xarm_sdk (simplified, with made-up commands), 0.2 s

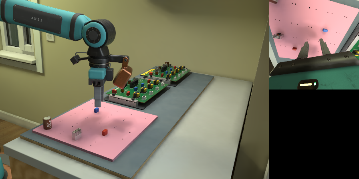R 625 34 87, 0 1 -100, -27 96 1, 38. Camera 975 -674 409, -29 90 -33, 95 32 5
arm.set_servo_cartesian([625.5, 34.1, 86.7, 179.4, 0.0, -164.1])
arm.set_gripper_position(291)

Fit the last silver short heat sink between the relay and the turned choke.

arm.set_servo_cartesian([625.0, -43.3, 86.1, 179.9, 0.0, -176.9])
